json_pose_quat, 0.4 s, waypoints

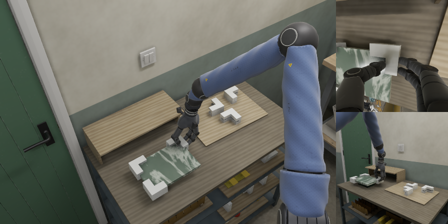R 509 -746 87, 18 14 -97, -69 -69 -23, 30, tips 0 -27 176, 15 25 178, -15 25 178. Base. Camera 339 259 1305, 16 -69 -71, -98 -19 -4
{"arm": {"position": [0.509, -0.746, 0.087], "rotation": [0.101, -0.917, 0.383, -0.056], "gripper": 0.030, "thumb": [0.000, -0.027, 0.176], "index": [0.015, 0.025, 0.178], "middle": [-0.015, 0.025, 0.178]}, "base": [0.000, 0.000, 0.000]}

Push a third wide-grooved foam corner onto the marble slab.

{"arm": {"position": [0.509, -0.735, 0.088], "gripper": 0.015, "thumb": [0.000, -0.017, 0.173], "index": [0.015, 0.016, 0.176], "middle": [-0.015, 0.017, 0.176]}}
